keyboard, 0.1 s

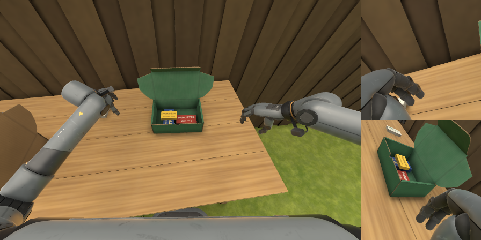R 298 487 335, -4 100 3, -72 -5 70, 63, tips 17 7 124, 27 87 125, 6 87 125, -16 87 121. L -313 509 466, 24 97 10, 42 -1 -91, 83, tips 17 3 123, 28 -96 125, 6 -96 124, -17 -96 121. Base. Head -1 53. Camera 640, 0 80 60, 100 0 0

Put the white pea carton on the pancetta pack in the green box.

L> a8 f2 w4 q4
